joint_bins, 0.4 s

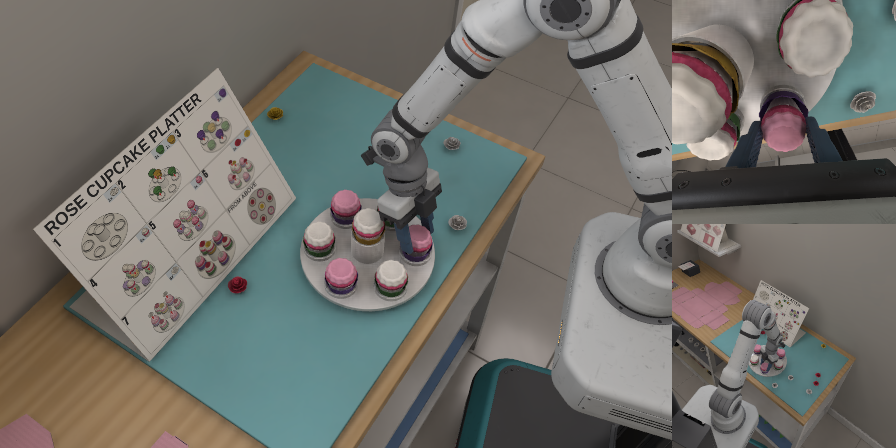R joints 4 31 123 8 40 14, 439 -4 77, -24 10 -97, -41 -91 1, 48. Torso joints 580. Camera 325 736 1096, 20 -56 -80, -95 -32 -1

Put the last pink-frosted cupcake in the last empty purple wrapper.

128 130 128 128 126 127 164 128
